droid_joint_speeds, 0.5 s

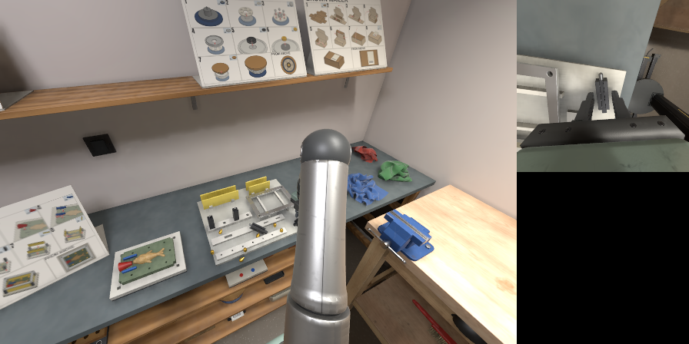R joints 33 42 -3 100 3 38 39, 477 -307 903, 0 0 -100, -97 -23 0, 32. Torso joints 578. Base. Camera 12 114 1604, 73 -33 -60, -41 -91 0

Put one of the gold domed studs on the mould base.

[-0.01, -0.15, -0.02, -0.01, 0.00, 0.16, 0.00, 0.70, 0.000, 0.000, 0.000, 0.000]
